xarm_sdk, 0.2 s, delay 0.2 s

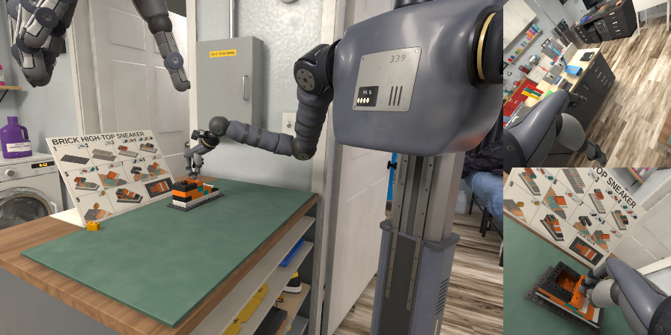R 260 -637 110, 2 -1 -100, 43 -90 2, 0, tips 14 46 122, 23 45 123, 6 50 124, -10 40 63, -21 39 57. L 605 58 397, 0 0 -100, -100 0 0, 96, tips 15 12 123, 21 -106 124, 4 -106 125, -13 -107 122, -28 -104 102. Base. Camera 651 352 371, -54 -82 -21, -84 54 2
right.set_servo_cartesian([260.4, -637.2, 110.3, 179.1, -0.5, 25.6])
right.set_gripper_position(0)
right.move_thumb(13.9, 46.4, 122.2)
right.move_index(23.2, 45.5, 123.4)
right.move_middle(5.9, 50.1, 123.8)
right.move_ring(-10.0, 39.8, 63.3)
right.move_little(-21.0, 39.2, 56.7)
left.set_servo_cartesian([605.1, 57.5, 397.3, -180.0, -0.2, -90.0])
left.set_gripper_position(850)
left.move_thumb(15.1, 12.0, 123.1)
left.move_index(21.1, -105.7, 124.2)
left.move_middle(4.0, -106.2, 125.3)
left.move_ring(-12.5, -106.9, 121.5)
left.move_little(-28.1, -104.4, 102.2)
base.move(0.0, 0.0, 0.0)

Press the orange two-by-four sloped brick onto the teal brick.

right.set_servo_cartesian([250.7, -639.9, 107.5, 180.2, 0.1, 25.5])
right.set_gripper_position(3)
right.move_thumb(21.4, 82.1, 98.8)
right.move_index(16.6, 27.8, 113.5)
right.move_middle(4.0, 31.9, 112.6)
right.move_ring(-10.0, 39.9, 58.7)
right.move_little(-20.8, 40.2, 53.6)
left.set_servo_cartesian([606.5, 53.3, 397.8, -180.0, 0.0, -90.0])
base.move(-0.1, 0.0, 0.0)
